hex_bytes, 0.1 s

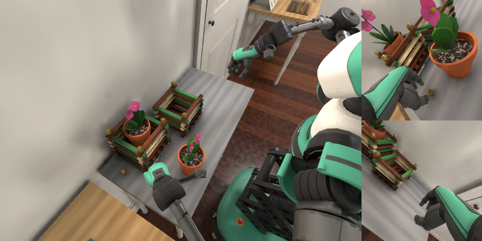R 241 510 650, 0 100 0, -91 0 40, 15, tips 15 26 124, 15 68 126, 6 43 74, -10 40 66, -22 39 60. L -60 653 232, 1 100 0, 45 0 -90, 15, tips 15 -25 124, 16 -68 126, 7 -44 74, -10 -40 66, -21 -39 59. Base. Camera 1514, 0 79 61, 100 0 0

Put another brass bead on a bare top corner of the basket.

800800800800800800D908008008008008008008008008008008008008008008007FD7FD829800800800D82800800800800800800800800800800800800800800800800800800
